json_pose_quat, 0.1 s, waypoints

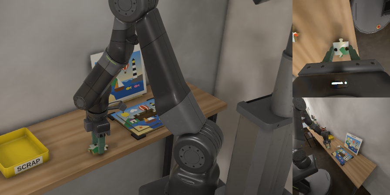R 403 153 21, 0 0 -100, -100 6 0, 47. Base. Camera -574 586 822, 73 -47 -49, -51 -86 5
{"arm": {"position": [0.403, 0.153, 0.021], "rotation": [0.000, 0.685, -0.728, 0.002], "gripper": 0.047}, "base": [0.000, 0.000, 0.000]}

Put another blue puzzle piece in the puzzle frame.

{"arm": {"position": [0.404, 0.149, 0.037], "rotation": [-0.002, 0.689, -0.725, 0.003], "gripper": 0.041}, "base": [0.000, 0.000, 0.001]}
